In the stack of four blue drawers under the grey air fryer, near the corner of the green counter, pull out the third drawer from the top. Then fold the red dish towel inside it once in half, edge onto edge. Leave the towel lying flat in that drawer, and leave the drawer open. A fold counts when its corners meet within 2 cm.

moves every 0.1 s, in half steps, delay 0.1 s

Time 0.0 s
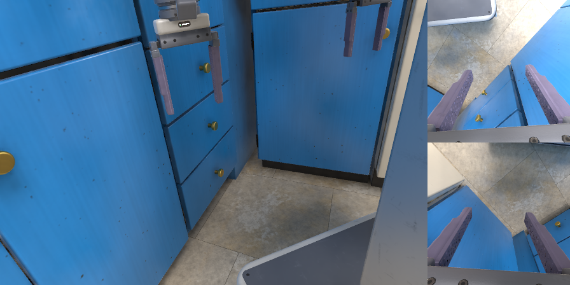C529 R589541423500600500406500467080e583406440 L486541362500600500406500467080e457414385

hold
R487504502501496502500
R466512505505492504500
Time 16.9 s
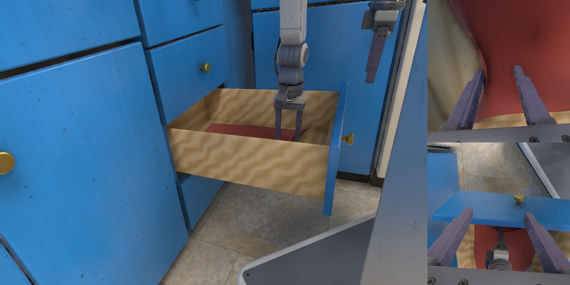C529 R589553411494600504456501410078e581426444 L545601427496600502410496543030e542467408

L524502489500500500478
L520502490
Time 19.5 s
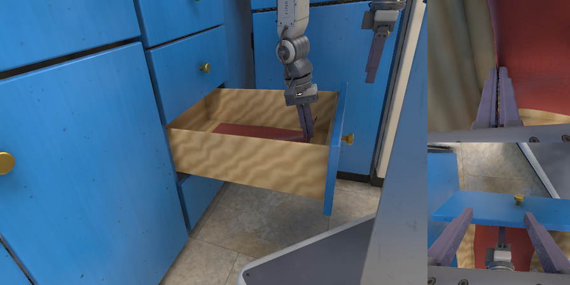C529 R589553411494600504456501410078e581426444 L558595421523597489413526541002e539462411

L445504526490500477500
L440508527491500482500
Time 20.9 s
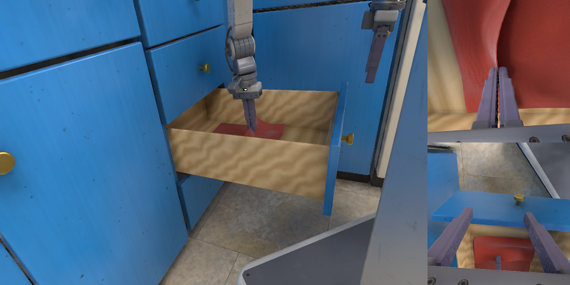C529 R589553411494600504456501410078e581426444 L516594440502600498409502542002e516463413

L454498522512500523500
L469500516509500516500
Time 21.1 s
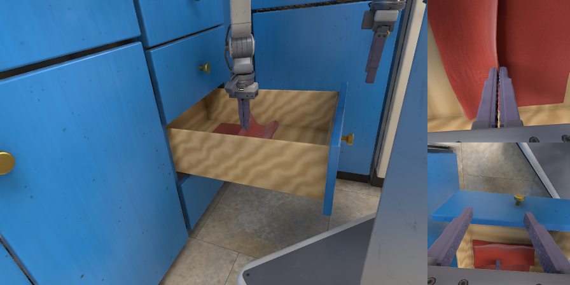C529 R589553411494600504456501410078e581426444 L511594442494600502410494542002e516463413

L484500509504500509500
hold
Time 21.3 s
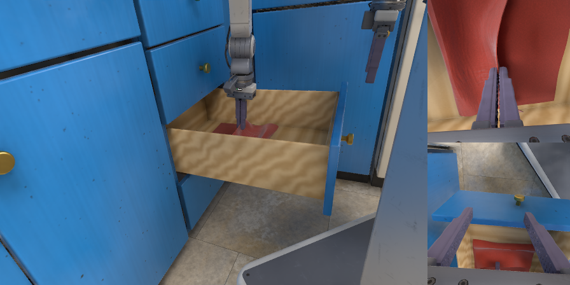C529 R589553411494600504456501410078e581426444 L510594443492600504410491542002e517463413

hold
hold
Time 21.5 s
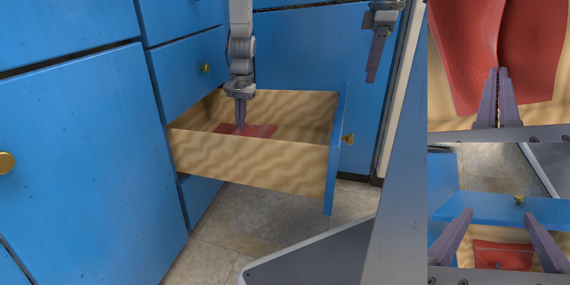C529 R589553411494600504456501410078e581426444 L509594444491599504410490542002e517463413

hold
hold
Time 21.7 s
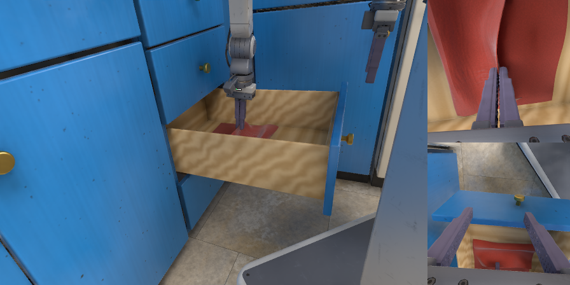C529 R589553411494600504456501410078e581426444 L509594444491599504410490542002e517463413

hold
hold
